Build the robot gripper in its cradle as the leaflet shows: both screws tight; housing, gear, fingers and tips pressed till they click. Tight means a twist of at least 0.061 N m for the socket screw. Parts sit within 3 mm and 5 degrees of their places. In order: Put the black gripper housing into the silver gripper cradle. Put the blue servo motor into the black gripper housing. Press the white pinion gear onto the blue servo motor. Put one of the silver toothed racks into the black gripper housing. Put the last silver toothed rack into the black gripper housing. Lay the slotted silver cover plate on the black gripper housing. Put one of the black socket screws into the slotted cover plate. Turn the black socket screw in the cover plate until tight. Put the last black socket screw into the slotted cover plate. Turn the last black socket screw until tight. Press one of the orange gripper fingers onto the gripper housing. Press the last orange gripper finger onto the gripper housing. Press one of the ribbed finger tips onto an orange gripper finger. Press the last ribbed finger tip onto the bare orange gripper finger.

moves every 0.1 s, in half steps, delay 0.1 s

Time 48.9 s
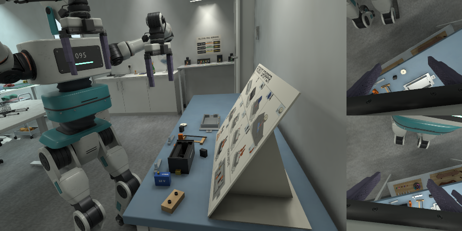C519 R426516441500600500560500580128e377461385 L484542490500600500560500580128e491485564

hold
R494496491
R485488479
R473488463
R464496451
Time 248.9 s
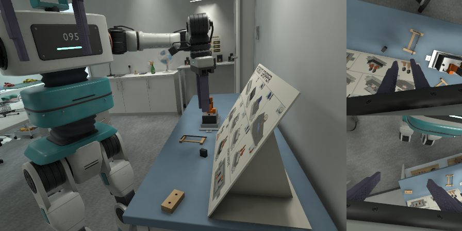C519 R435501372500600500563500578128e381451322 L521556417502600500496500600033e519498492

L485544431500566502500
L486562442500566502500
L488576451500564500500e495522454
L493570471498548500500
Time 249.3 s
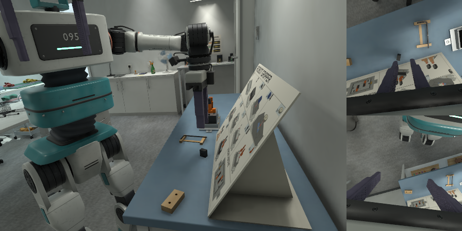C519 R435501372500600500563500578128e381451322 L517566403500600501545500589033e519503477

L497550488498530500500
L500528498498514500500
hold
L500500502500500498500
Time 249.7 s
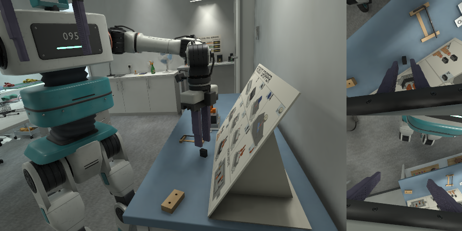C519 R435501372500600500563500578128e381450322 L516578399499600500567500574033e518506474

hold
hold
L502500500
hold
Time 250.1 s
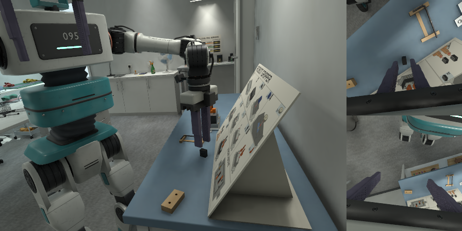C519 R435501372500600500563500578128e381450322 L516577399500600500567500574033e518506474

L500508498500500500495
L500522500
L500534500
L500540500
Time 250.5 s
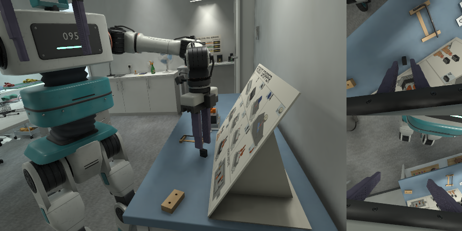C519 R435501372500600500563500578128e381450322 L517581399500600500567500574033e518508473

L500534500
L500518500
L500508500
hold
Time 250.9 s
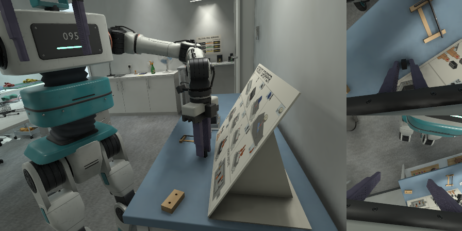C519 R435501372500600500563500578128e381450322 L516586399500600500567500574028e517510473

hold
hold
L500498500500500500472
hold
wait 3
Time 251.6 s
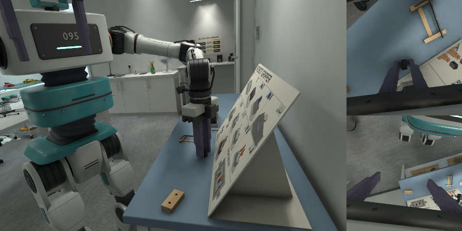C519 R435501372500600500563500578128e381450322 L517587399500600500567500574028e517510473

hold
hold
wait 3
L500484500
L500464502500498502500
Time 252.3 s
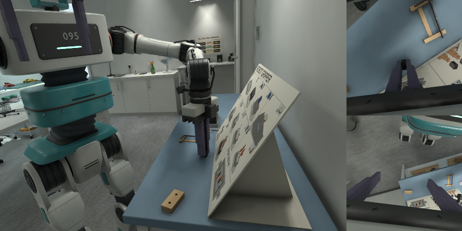C519 R435501372500600500563500578128e381450322 L517585399500600500567500574012e517510473

L502434508500494502500
L504410517500490502500
L508402531500486502500e509454531
L511410547500486502500
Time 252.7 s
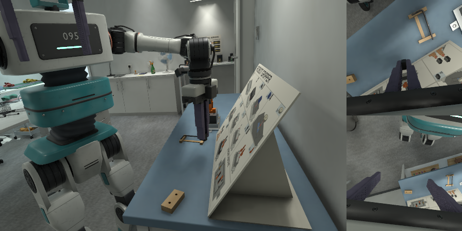C519 R435501372500600500563500578128e381450322 L517570401499600500563501578012e518505476

L516424564502484501500
L519438578503482503500
L523454587501482504500
L525468595500482502500
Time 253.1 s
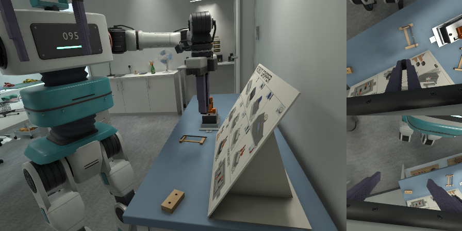C519 R435501372500600500563500578128e381450322 L521554416498600500552501585012e519497488

L526482599502482501500
L526492601503484503500
L526498601503484503500
L527500603502482501500
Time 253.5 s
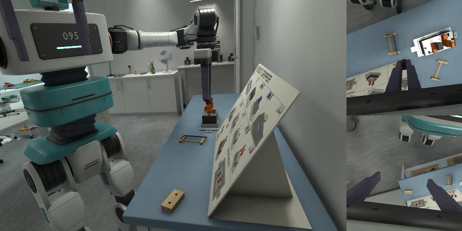C519 R435501372500600500563500578128e381450322 L528551441496600500539501592012e513495513

L527502603502484501500
L526502601502486501500
L526506601502486501500
L525510595502488501500
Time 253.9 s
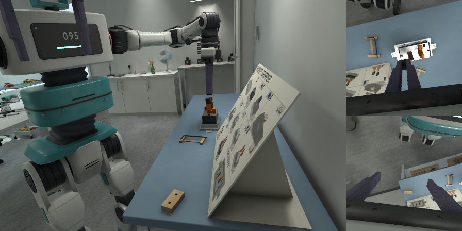C519 R435501372500600500563500578128e381450322 L534551461496600500529501596012e505493526

L516516564502492500500
L507518529
L502514510
hold
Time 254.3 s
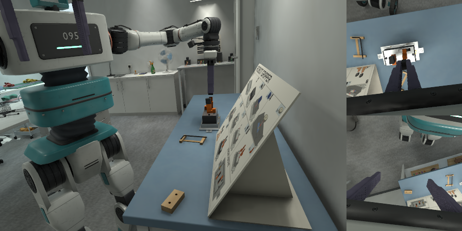C519 R435501372500600500563500578128e381450322 L537554472495600501524500597012e498491534

hold
hold
L500502498
L500506498
L500508498
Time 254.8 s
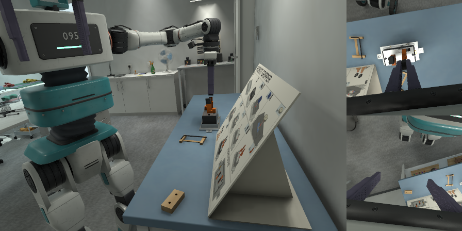C519 R435501372500600500563500578128e381450322 L537555472496600501524500597012e498491534

L500508500
L500508500498500500500
L500506500
L500506500
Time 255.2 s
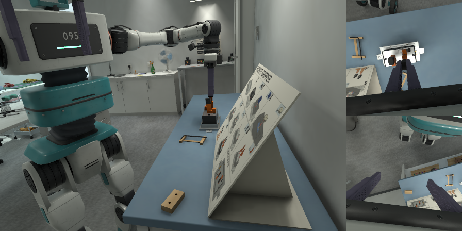C519 R435501372500600500563500578128e381450322 L537557472495600501524501597012e498492534

L500506500
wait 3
L502504500
L500504502
hold
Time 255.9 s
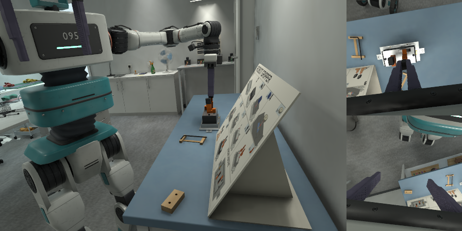C519 R435501372500600500563500578128e381450322 L537557472495600500524501597012e498492534

L499504502
L498504500
L498502499
L499500496
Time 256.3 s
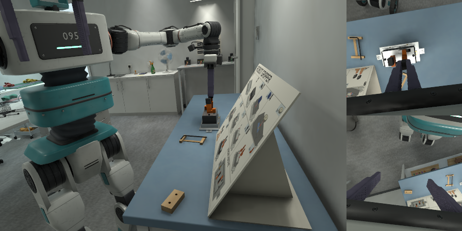C519 R435501372500600500563500578128e381450322 L537558472495600500524501597012e498492535

L503500497
hold
L500500502
hold
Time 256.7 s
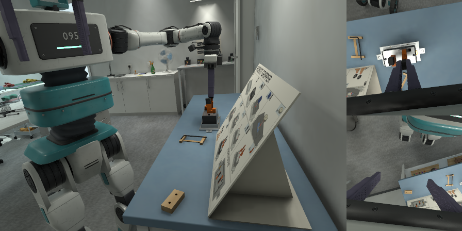C519 R435501372500600500563500578128e381450322 L537558472495600500524501597012e498492534

hold
hold
L500508500
L498514500
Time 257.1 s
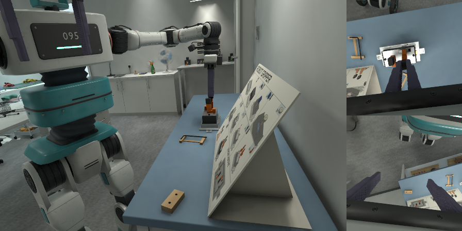C519 R435501372500600500563500578128e381450322 L537558472495600500524501597012e498492534

L498518500
L500524502
L500522502
L498524500
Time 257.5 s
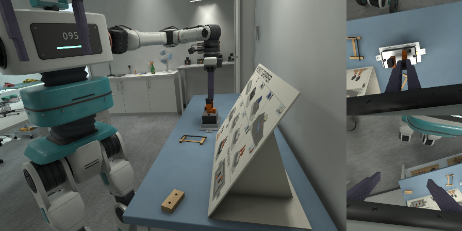C519 R435501372500600500563500578128e381450322 L536561472495600500524501597012e498492535

L500524502
hold
hold
L500508500
L500504500
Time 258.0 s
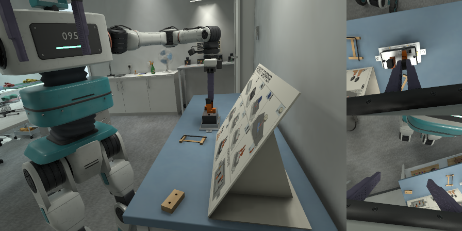C519 R435501372500600500563500578128e381450322 L536562472495600500524501597012e498492535

L500500500
L500496500
L502496500
L502496500
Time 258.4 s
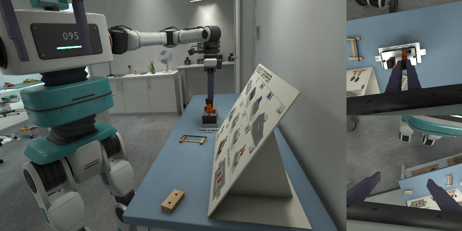C519 R435501372500600500563500578128e381450322 L536562472495600501524501597012e498492535

hold
L502496500500500500500
hold
L502496500500500500513
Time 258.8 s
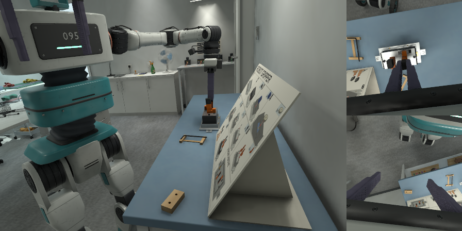C519 R435501372500600500563500578128e381450322 L536561472494600501524501597012e498492534

hold
hold
hold
hold
L499502502
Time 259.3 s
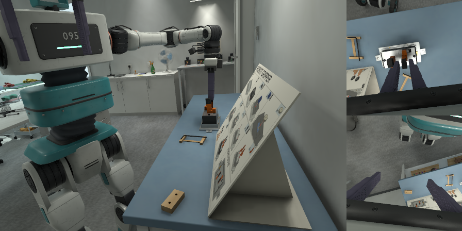C519 R435501372500600500563500578128e381450322 L537561472495600501524501597025e498492534

hold
hold
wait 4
L500502500
hold
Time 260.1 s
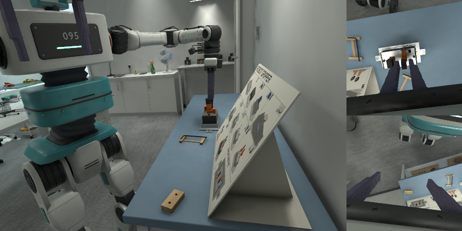C519 R435501372500600500563500578128e381450322 L537561472495600501524501597025e498492534

hold
hold
L500488500
L500474500
